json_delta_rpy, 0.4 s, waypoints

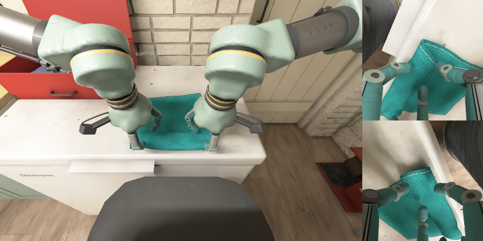R 359 -67 60, 19 4 -98, -53 85 -7, 44, tips 0 -32 146, 26 15 146, -25 15 146. L 362 106 60, 19 -3 -98, 46 89 7, 44, tips 0 30 147, 25 -15 147, -26 -15 147. Base. Head 0 48. Camera 104 0 400, 67 0 -75, 0 -100 0

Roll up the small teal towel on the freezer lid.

{"right": {"position": {"x": -2.7, "y": -0.8, "z": -36.1}, "rotation": {"roll": 0.2, "pitch": -3.7, "yaw": -0.1}, "grip": 0.35, "thumb": {"thumb_x": 0.0, "thumb_y": -1.1, "thumb_z": 0.0}, "index": {"index_x": 2.7, "index_y": 1.4, "index_z": 0.2}, "middle": {"middle_x": -3.6, "middle_y": 1.7, "middle_z": 1.0}}, "left": {"position": {"x": -3.2, "y": 0.3, "z": -36.3}, "rotation": {"roll": 0.0, "pitch": -3.5, "yaw": 0.0}, "grip": 0.32, "thumb": {"thumb_x": 0.0, "thumb_y": 0.6, "thumb_z": 0.2}, "index": {"index_x": 1.0, "index_y": -0.8, "index_z": 0.3}, "middle": {"middle_x": -1.3, "middle_y": -0.6, "middle_z": 0.3}}, "base": {"forward": 0.0, "left": -0.1, "turn_left": 0.0}}
